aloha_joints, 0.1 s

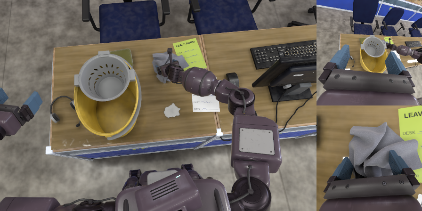R joints 76 33 -83 66 -143 38 64, 797 -79 797, 65 17 -74, 26 -97 0, 94. L joints 19 84 48 130 91 -80 -145, 462 382 1353, 85 -26 -46, -24 -96 10, 94. Torso joints 210. Camera 235 33 1902, 29 -4 -96, -11 -99 1
[0.332, 1.472, 0.842, 2.262, 1.589, -1.405, -2.526, 1.00, 1.320, 0.577, -1.452, 1.160, -2.499, 0.658, 1.109, 1.00, 0.210]

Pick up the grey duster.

[0.332, 1.471, 0.842, 2.263, 1.588, -1.405, -2.526, 1.00, 1.316, 0.572, -1.451, 1.153, -2.505, 0.655, 1.110, 1.00, 0.210]
